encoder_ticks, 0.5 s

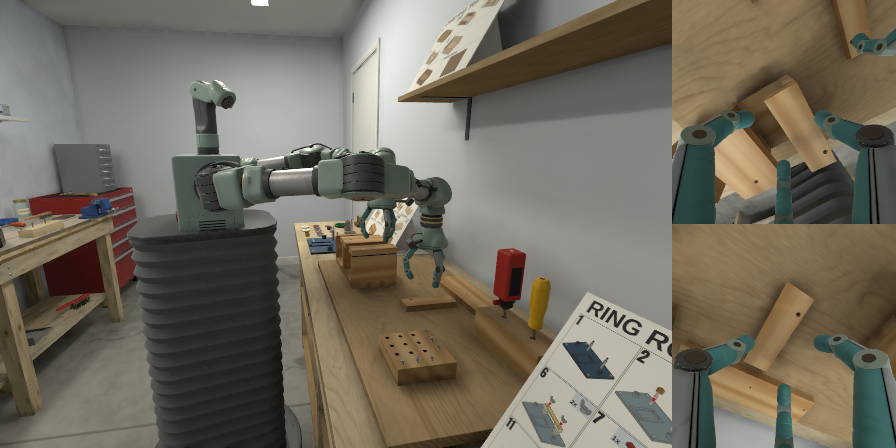R joints 100 43 -114 73 -105 91 99, 583 -354 105, -1 0 -100, 16 99 0, 76, tips 0 -46 146, 40 23 146, -40 23 146. L joints 101 -16 -101 46 -102 103 -70, 534 -161 184, -4 -6 -100, -15 -99 7, 77, tips 0 47 147, 40 -23 147, -40 -23 146. Torso joints 404. Base. Camera 32 -1079 462, 34 91 -22, 94 -35 -1
3184,2539,754,2876,854,3086,3175,76,0,-46,146,40,23,146,-40,23,146,3194,1863,902,2573,893,3219,1251,77,0,47,147,40,-23,147,-40,-23,146,404,0,0,2048

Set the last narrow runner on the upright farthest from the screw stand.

3146,2507,764,2782,871,3067,3132,76,0,-46,146,40,23,147,-39,23,146,3194,1863,902,2573,893,3220,1251,77,0,47,147,40,-24,147,-40,-23,146,404,0,0,2048
